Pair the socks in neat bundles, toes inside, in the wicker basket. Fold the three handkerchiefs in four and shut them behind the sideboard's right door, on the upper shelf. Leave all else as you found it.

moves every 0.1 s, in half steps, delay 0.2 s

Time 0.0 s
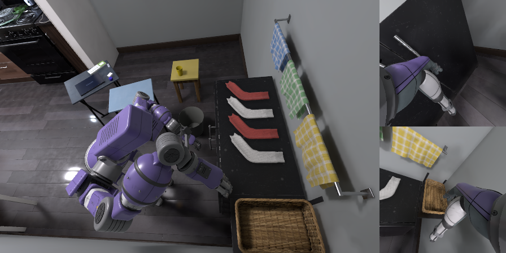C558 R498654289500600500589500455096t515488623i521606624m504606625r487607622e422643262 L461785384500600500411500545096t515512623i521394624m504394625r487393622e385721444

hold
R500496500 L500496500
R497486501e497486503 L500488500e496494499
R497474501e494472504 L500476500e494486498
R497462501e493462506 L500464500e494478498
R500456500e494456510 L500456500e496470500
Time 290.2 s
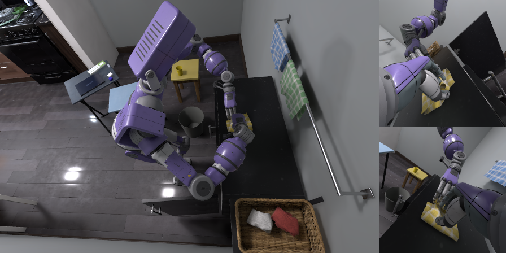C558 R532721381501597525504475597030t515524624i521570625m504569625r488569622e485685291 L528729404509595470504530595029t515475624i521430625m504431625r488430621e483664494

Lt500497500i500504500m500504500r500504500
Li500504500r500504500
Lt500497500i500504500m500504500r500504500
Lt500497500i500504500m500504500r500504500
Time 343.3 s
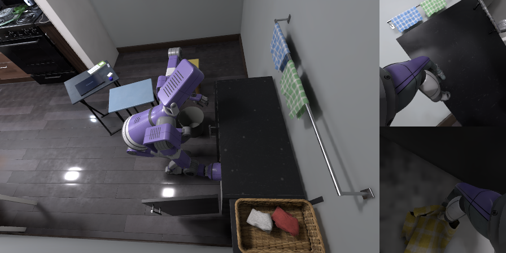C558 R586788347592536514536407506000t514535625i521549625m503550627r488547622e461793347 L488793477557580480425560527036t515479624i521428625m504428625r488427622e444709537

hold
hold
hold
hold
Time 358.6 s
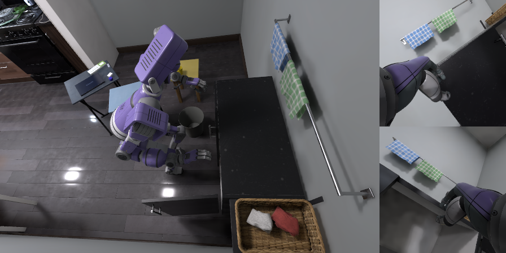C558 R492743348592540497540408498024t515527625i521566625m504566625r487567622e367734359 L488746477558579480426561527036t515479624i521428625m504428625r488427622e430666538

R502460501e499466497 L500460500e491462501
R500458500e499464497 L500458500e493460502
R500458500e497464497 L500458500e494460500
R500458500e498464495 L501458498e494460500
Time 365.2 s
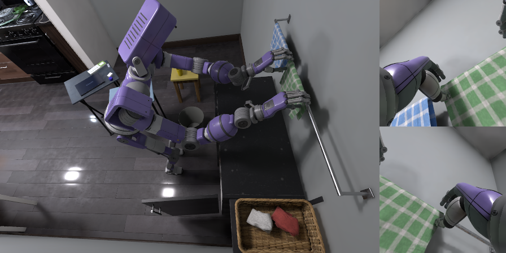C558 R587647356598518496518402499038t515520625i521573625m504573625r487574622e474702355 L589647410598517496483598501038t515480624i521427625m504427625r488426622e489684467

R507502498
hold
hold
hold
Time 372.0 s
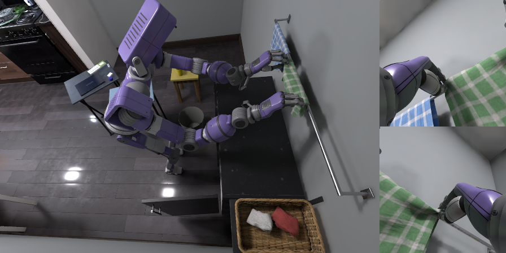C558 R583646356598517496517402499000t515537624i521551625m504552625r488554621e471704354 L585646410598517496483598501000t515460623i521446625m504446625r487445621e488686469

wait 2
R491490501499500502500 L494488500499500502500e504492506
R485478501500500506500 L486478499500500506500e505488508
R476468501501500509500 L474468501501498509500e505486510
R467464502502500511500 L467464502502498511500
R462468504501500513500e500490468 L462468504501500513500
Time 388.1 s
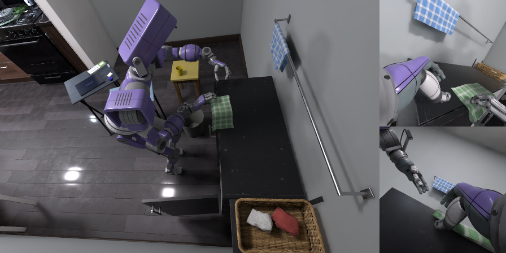C558 R506735445591534524533406508048t515515624i521578626m504578626r487579621e417730367 L523721473497552415404524518040t515481624i521426625m504426625r487425622e429695525

R498490499
hold
hold
Rt500502500i500498500m500498500r500499500
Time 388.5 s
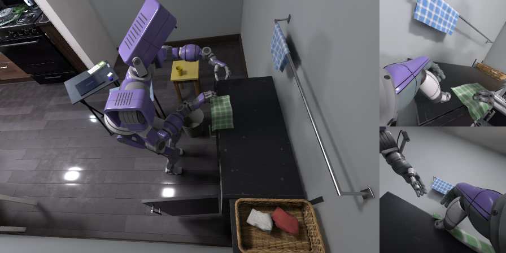C558 R506733445591535524534406508048t515515624i521578626m504578626r487579621e417730367 L523721473497552415404524518040t515481624i521426625m504426625r487425622e429695525

Rt500506500i500494500m500494500r500495500
hold
R500502500t500505500i500494500m500494500r500495500
Rt500504500i500494500m500494500r500495500
Rt500504500i500494500m500494500r500495500
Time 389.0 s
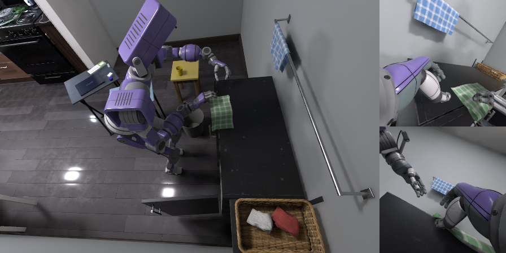C558 R506733445591534524533406508037t515520624i521573626m504572626r487574622e417730367 L523721473497552415404524518040t515481624i521426625m504426625r487425622e429695525

Rt500504500i500494500m500494500r500495500
Rt500504500i500494500m500494500r500495500
Rt500505500i500494500m500494500r500495500
Rt500505500i500493500m500494500r500495500
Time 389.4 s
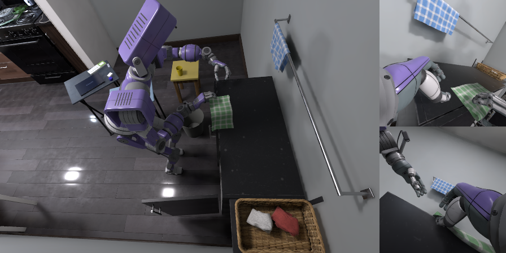C558 R506733445591534524533406508023t515526624i521564626m504564626r487567622e417730366 L523721473497552415404524518040t515481624i521426625m504426625r487425622e429695525

Rt500505500i500493500m500494500r500495500
Rt500505500i500493500m500494500r500495500
Rt500505500i500493499m500494499r500495500
Rt500505500i500493499m500494499r500495500
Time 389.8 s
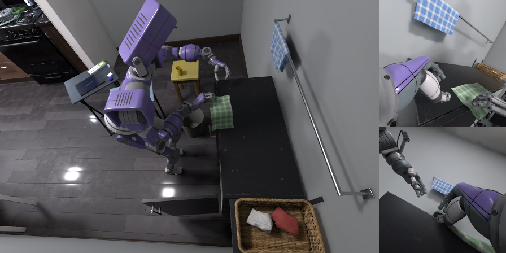C558 R506733445591534524533406508010t515531625i521556626m504556626r487561622e417730367 L523721473497552415404524518040t515481624i521426625m504426625r487425622e429695525

Rt500506500i500494499m500494500r500495500
Rt500506500i500495499m500495500r500495500
Rt500506500m500496500r500495500
Rt500508499r500495500
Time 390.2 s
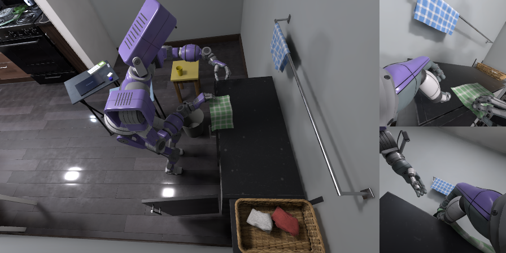C558 R506733445591534524533406508000t515536625i522550626m504550626r487555622e417730366 L523721473497552415404524518040t515481624i521426625m504426625r487425622e429695525

Rt501510497i499495498m500497498r500494500
Rt502518494i498490496m501494497
Rt503525490i498485494m501492496
Rt503527489i498484493m501492496
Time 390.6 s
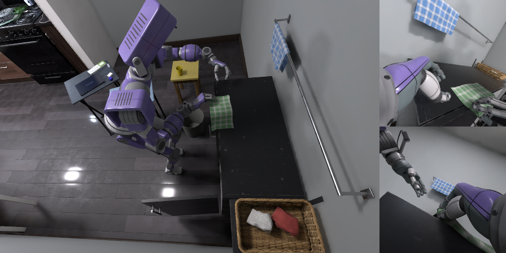C558 R506733445591534524533406508000t515537626i522550626m503549626r487548622e417730366 L523721473497552415404524518040t515481624i521426625m504426625r487425622e429695525

R497502501
hold
R498502499
R498502499
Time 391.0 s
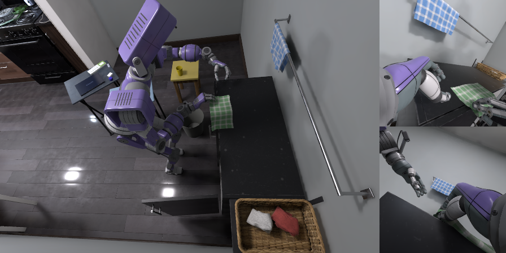C558 R506733445591534524533406508000t514537626i519550625m503548626r487547622e417730367 L523721473497552415404524518040t515481624i521426625m504426625r487425622e429695525

hold
R498502499
R498504499
R497504501
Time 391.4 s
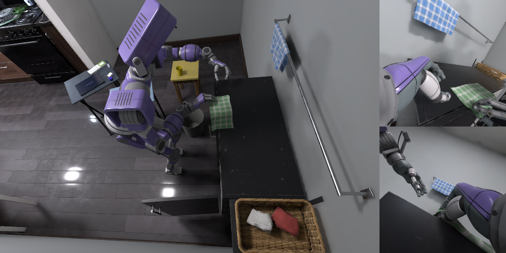C558 R505734445591534524533406508000t514537626i519550625m503548626r487547622e416730366 L523721473497552415404524518040t515481624i521426625m504426625r487425622e429695525

R497502501
R497502501
hold
R498504499
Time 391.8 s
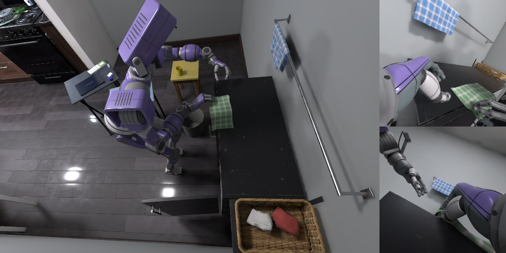C558 R505734445591534524533406508000t514537626i519550625m503548626r487547622e416730366 L523721473497552415404524518040t515481624i521426625m504426625r487425622e429695525

hold
R498502499
hold
R499502502
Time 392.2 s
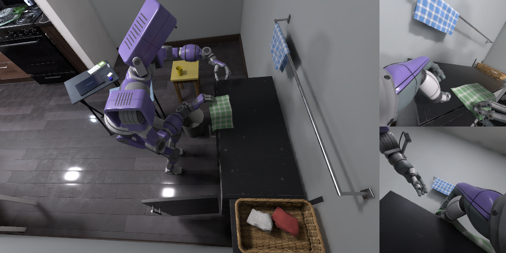C558 R504735445591534524533406508000t514537626i519550625m503548626r487547622e416730366 L523721473497552415404524518040t515481624i521426625m504426625r487425622e429695525

hold
R500500500
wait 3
R501494498506500500500
R501488496514500501500
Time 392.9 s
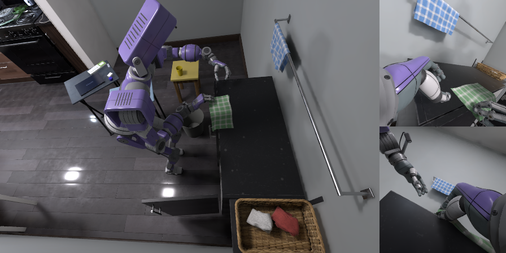C558 R504735445591534524533406508000t514537626i519550625m503548626r487547622e416730366 L523721473497552415404524518040t515481624i521426625m504426625r487425622e429695525

R501482496521500502500
R502476494526498504500
R503474493530498505500
R504476491530500505500
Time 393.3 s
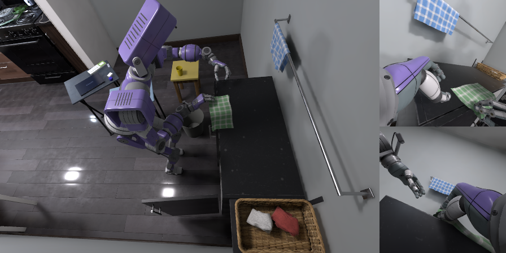C558 R505732444590533528535406497000t514537626i519550625m503548626r487547622e416730366 L523721473497552415404524518040t515481624i521426625m504426625r487425622e429695525

R503476493528500506500
R504476491527500508500
R504476489527500513500
R506478490525500514500e477498510
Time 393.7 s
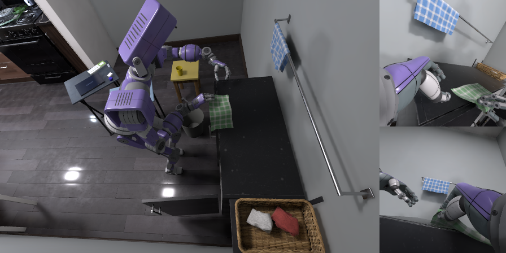C558 R505727443588530536540411478000t514537626i519550625m503548626r487547622e415730366 L523721473497552415404524518040t515481624i521426625m504426625r487425622e429695525

R506478490524498516500
R505478487526498516500
R506478485526500516500
R506478485524500516500
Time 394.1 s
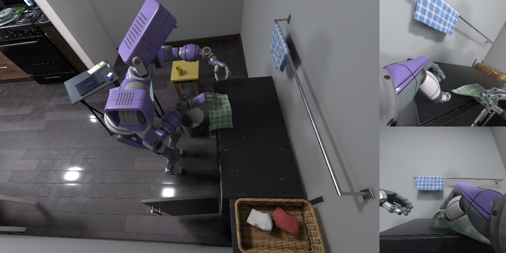C558 R506722441584533543550422462000t514537626i519550625m503548626r487547622e411729368 L523721473497552415404524518040t515481624i521426625m504426625r487425622e429695525

R504480489519500512500
R504486491513500510500
R502494494509500505500
R501498498
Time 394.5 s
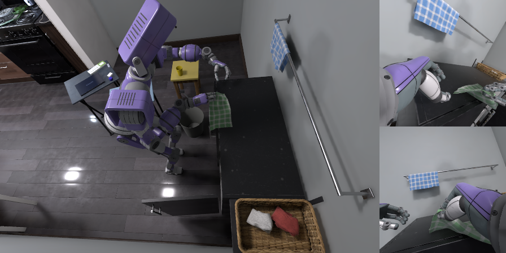C558 R507717438580535549559436450000t514537626i519550625m503548626r487547622e407729370 L523721473497552415404524518040t515481624i521426625m504426625r487425622e429695525

hold
hold
L498502495t500506500i500494500m500494500r500494500
L499506487t500510500i500490500m500490500r500490500
L497510480
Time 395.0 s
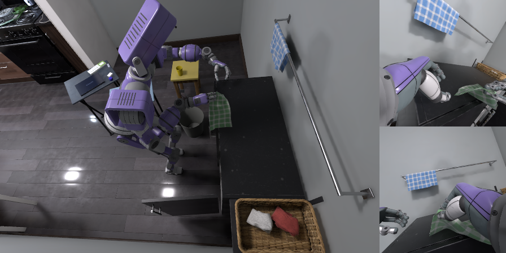C558 R508717438580535550559437449000t514537626i519550625m503548626r487547622e407729370 L523721473497552415404524518041t515481624i521425625m504426625r487425622e429695525

L495512474
L494512472
L496514473
L496514473
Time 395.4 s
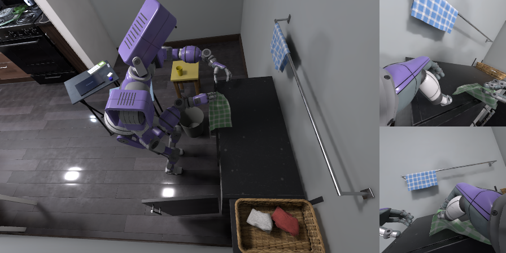C558 R508717438580535549559437449000t514537626i519550625m503548626r487547622e407729370 L523723468497552415405524518059t515491624i521416625m504416625r487415622e429696524

L496512473
L496510477
L498506484
L499504491
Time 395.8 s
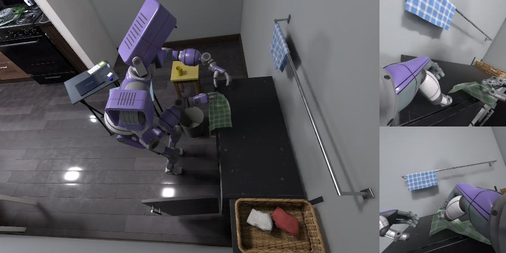C558 R508717438580535549559437449000t514537626i519550625m503548626r487547622e407729370 L522726462497552415404524518060t515491624i521416625m504416625r487415622e429698523

hold
L500500500
hold
Lt500496500i500503500m500502500r500503500
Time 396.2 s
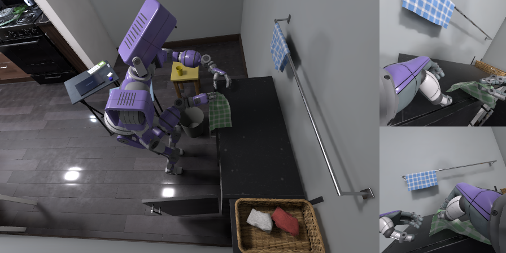C558 R508717438580535549559437449000t514537626i519550625m503548626r487547622e407729370 L522727461497552415404524518059t515491624i521416625m504416625r487415622e429698522

L500502496t500494500m500501500r500504500
L502504490t501484499i500508500m500504500
L502506484t500498500i500501500m500501500
L501506481t500503500m500502500
L502506479i500498500
L500506478
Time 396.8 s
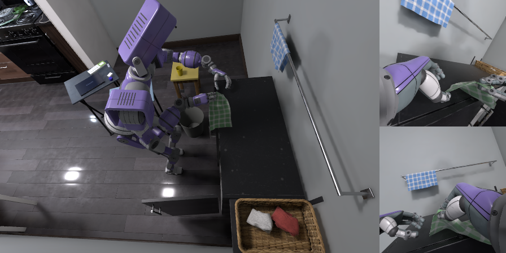C558 R508717438580535549559437449000t514537626i519550625m503548626r487547622e407729370 L522727458497552415405524518047t515482624i521421625m504419625r487419622e430699521

L500506478
L502504479
L502504479
L500504478
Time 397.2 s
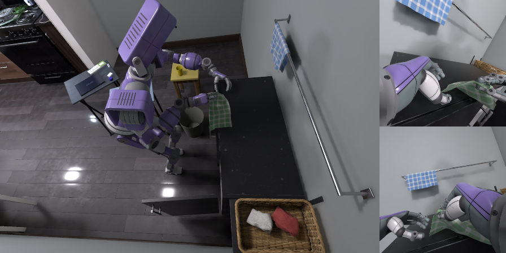C558 R508717438580535549559437449000t514537626i519550625m503548626r487547622e407729370 L522729453497552415404524518051t515486624i521420625m504420625r487419622e431700520

L500504478
L500502478e504510491
L500502478
L500504478
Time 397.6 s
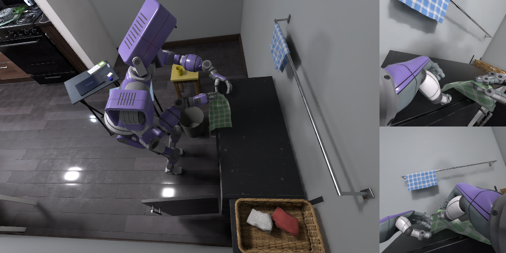C558 R508717438580535549559437449000t514537626i519550625m503548626r487547622e407729370 L523730448497552415405524518051t515486624i521420625m504420625r487419622e432702519

L500502483
L499500487
hold
hold
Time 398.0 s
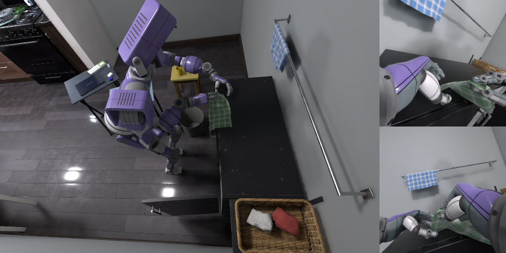C558 R508717438580535549559437449000t514537626i519550625m503548626r487547622e407729370 L523730445497552415405524518051t515486624i521420625m504420625r487419622e433703518

hold
Lt500495500i500505500m500505500r500505500
hold
Lt500495500i500505500m500505500r500505500
Lt500496500i500505500m500504500r500506500
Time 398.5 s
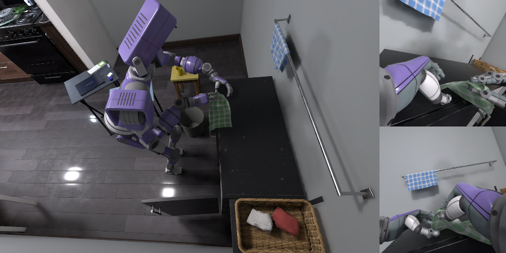C558 R508717438580535549559437449000t514537626i519550625m503548626r487547622e407729370 L522730444497552415405524518044t515483624i521423625m504424625r487423622e433703518

Lt500497500i500504500m500504500r500506500
Lt500497500i500505500m500504500r500506500
Lt500497500i500504500m500504500r500506500
Lt500497500i500504500m500504500r500506500
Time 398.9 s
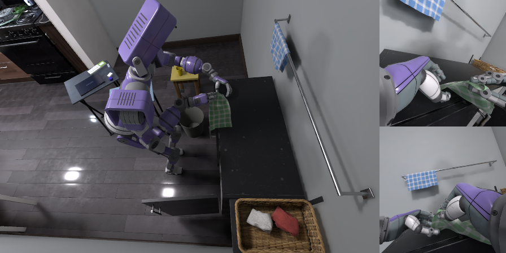C558 R508717438580535549559437449000t514537626i519550625m503548626r487547622e407729370 L522730444497552415405524518036t515479624i521428625m504428625r487429622e433703518

Lt500496500i500504500m500504500r500506500
Lt500496500i500504500m500504500r500506500
Lt500496500i500504500m500504500r500506500
Lt500496500i500505500m500504500r500506500
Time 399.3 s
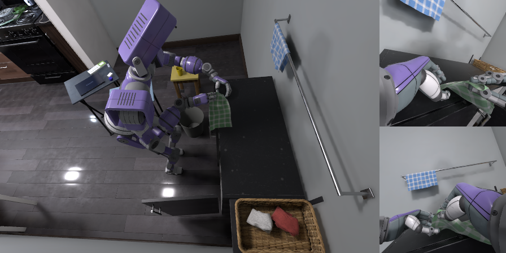C558 R508717438580535549559437449000t514537626i519550625m503548626r487547622e407729370 L522730444497552415405524518027t515475624i521434625m504433625r487437622e433703518

Lt500496500i500505500m500504500r500506500
Lt500496500i500505500m500504500r500506500
Lt500496500i500505500m500504500r500506499
Lt500496500i500505500m500504500r500506499
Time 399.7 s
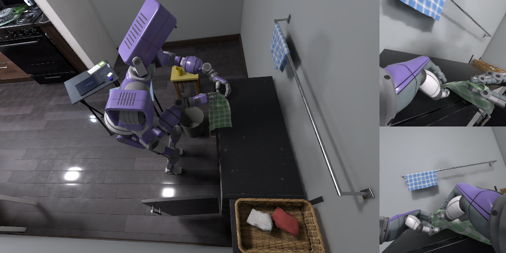C558 R508717438580535549559437449000t514537626i519550625m503548626r487547622e407729370 L522730444497552415405524518016t515471624i521440625m504438625r487444622e433703518

Lt499496500i500505500m500505500r500506500
Lt499495500i500505500m500505500
Lt500495500i500505500m500505500
Lt500495500i500506499m500505500
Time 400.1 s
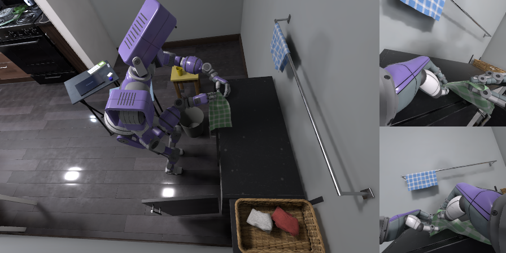C558 R508717438580535549559437449000t514537626i519550625m503548626r487547622e407729370 L523730444497552415405524518004t515465624i521446626m504445625r487452622e433703518

Lt500495500i500506498m500505500
Lt500494500m500505500
Lt500494498i500504499m500502499
Lt501484495i499509497m500505498
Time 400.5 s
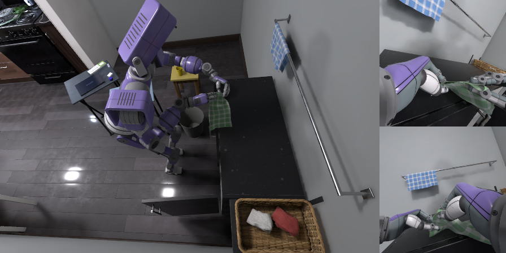C558 R508717438580535549559437449000t514537626i519550625m503548626r487547622e407729370 L523730444497552415405524518000t515464625i521449626m504449626r487452622e433703518

Lt502476491i498514494m501507496
Lt503473489i498515493m501507496
Lm501507496
hold
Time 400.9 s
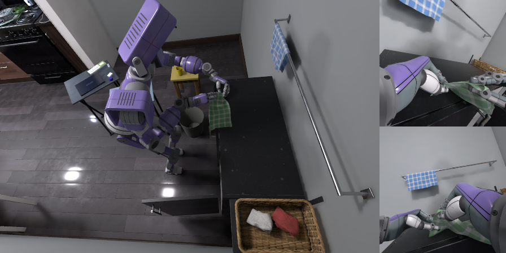C558 R508717438580535549559437449000t514537626i519550625m503548626r487547622e407729370 L523730444497552415405524518000t514463625i519449626m504450626r487452622e433703518

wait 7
L500500500
hold
hold
L500500500t503481493i501513495m500505497
Lt502486496i502509497m500504498
hold
hold
hold
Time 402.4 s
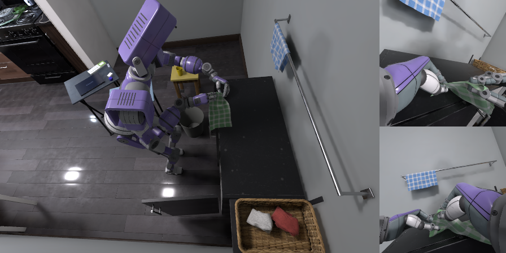C558 R508717438580535549559437449000t514537626i519550625m503548626r487547622e407729370 L522730444497552415405524518000t515463625i521449626m504450626r487453622e433703518

hold
R501500498501498503500 L501496496504510489500
R499498497504498506500 L502490494510518480500
R500496496504498506500 L503488493513520477500
R499496497504498506500e506500490 L504488491514520475500
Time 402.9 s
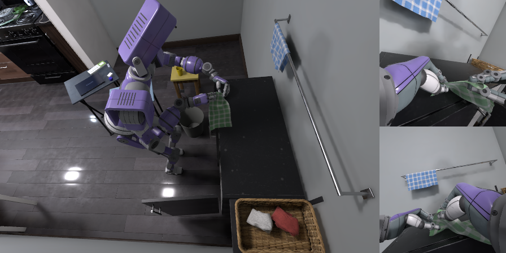C558 R507717438578536551561439449000t514537626i519550625m503548626r487547622e406729370 L523729444495556417408530525000t515463626i522449626m504450626r487453622e435703517

R501498498504496506500 L504490491511520476500
R501498496504496506500e510502485 L505490493511520476500
R500498496504498506500 L503488493511520476500
R499496497504498506500 L503488493513520477500
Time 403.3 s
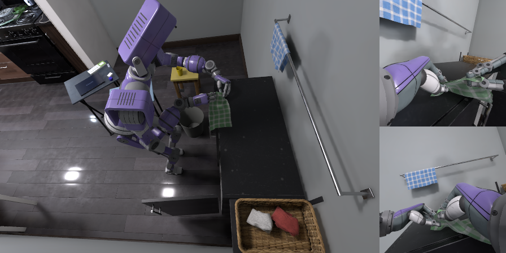C558 R507716437576538554565444448000t514537626i519550625m503548626r487547622e408729368 L523727442494565424420542542000t515463626i522448626m504450626r487453622e439704515

R499496497504498506500 L503490493514520475500
R499498497504498506500 L503490493511520476500
R500498496504498506500 L503490493511520476500
R500498496504498506500 L503490493513520477500
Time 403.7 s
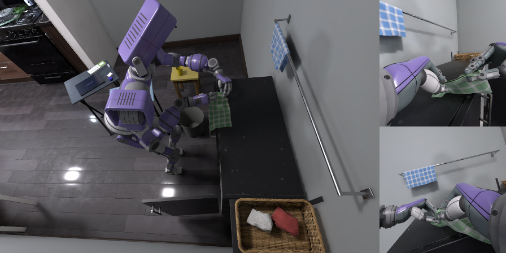C558 R507716437573539556568448448000t514537626i519550625m503548626r487547622e407729368 L524725441495573432435550558000t515463626i522448626m504450626r487453622e443703513

R500498494507498505500 L502490490514520480500
R499498491512500502500 L501488487514520482500
R497498490512504502500 L501488486514520482500
R497498490512504502500 L504488484515520482500
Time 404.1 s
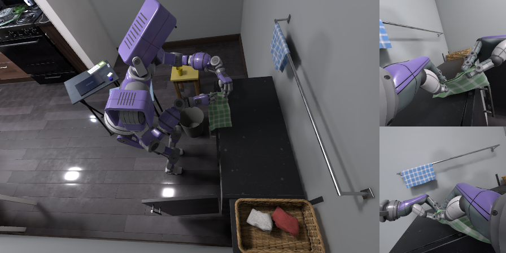C558 R507715435571539559570454446000t514537626i519550625m503548626r487547622e407729367 L524723439498580440454552572000t515463626i522448626m504450626r487453622e449702512

R499498491514502503500e500500494 L504488484515520482500
R499498491512502502500e508502486 L503488486515520482500t501485495i498510496
R497498492512504502500e508502486 L501488486514520482500t501483494i498512496m501505498
R497498492511504504500 L501488486513520484500t502480493i499513495
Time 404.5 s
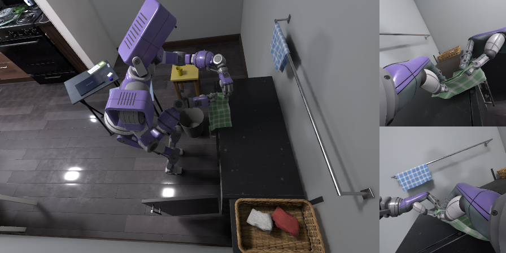C558 R507715433572535561570461440000t514537626i519550625m503548626r487547622e406729366 L525721436500587451472548584000t515463626i521448626m504450626r487453622e455699511

R497496490513502505500 L502488484515522482500t502478491i499514494m500506497
R497498490514502503500e496500494 L504490484515520482500t502475490i498514494
R497498490512502502500 L503490486515520482500t501473489i497516493m501507496
R497498490512502502500 L503490486515520484500
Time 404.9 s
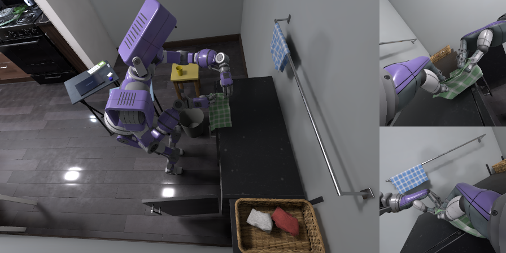C558 R507714431572530562569469434000t514537626i519550625m503548626r487547622e406729365 L526718433505592462494539592000t516462625i521448626m503451625r487453622e461697508

R494500483518504505500e497498486 L502490477516514491500m501506497
R492502476524504505500e502500473 L501492470519504501500
R494500472526504506500e495498474 L500494468520500504500
R494500472526504506500e485496483 L500494468519500505500
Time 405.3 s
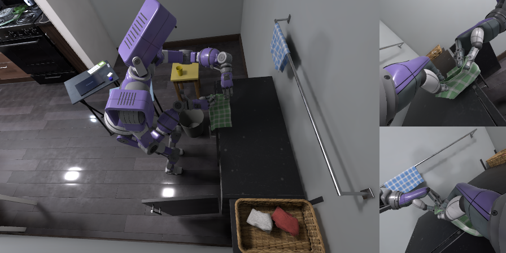C558 R506714428573525563568479430000t513537626i519550625m503549627r487547622e406729362 L526717429507596472504528596000t516461625i519447626m504452625r487453622e467694505

R491502473526504506500e478496489 L500494468519500505500
R492502471526504506500e478498491 L500494468519500505500
R494502472526504506500e478496491 L500494468519500505500
R494502472526506506500e478494491 L500496468519500505500
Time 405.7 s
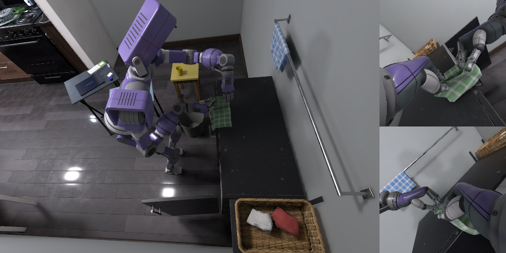C558 R506714422575516565566496425000t513537626i519550625m503549627r487547622e403728359 L525716423502599486504514599000t516461625i519447626m504452625r487453622e475690499

R493506469528506506500e478494491 L500502468520500504500
R493514469527506508500e478496489 L500508468520500499500
R493516469526506510500e478496489 L500510466520500497500
R494514470525504512500e479494492 L500510468520498499500t501476490
